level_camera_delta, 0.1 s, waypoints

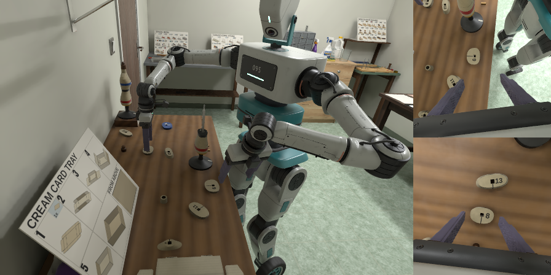R -235 618 1033, 0 100 0, 6 0 -100, 87. L 133 527 693, -14 92 36, 94 0 34, 93. Base. Camera 667, 3 48 88, 100 -7 0

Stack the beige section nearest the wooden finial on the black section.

R500528500501499499500 L501500500500500500500 B500500500
